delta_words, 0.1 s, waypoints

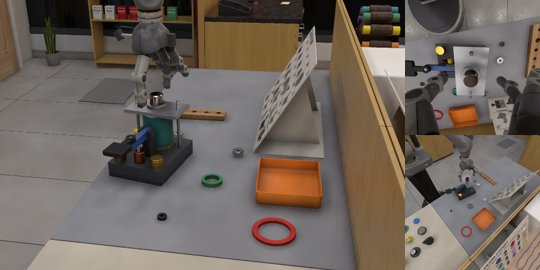R -130 430 1202, 0 100 2, 40 -2 92, 111, tips 0 -68 176, 30 122 159, 0 66 178, -30 123 159. Base. Camera 625, -1 42 91, 100 2 0

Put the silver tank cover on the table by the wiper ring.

R right 3 near 2 ccw 1 close 1t500500499i500503497m500500500r500502498 B500500500
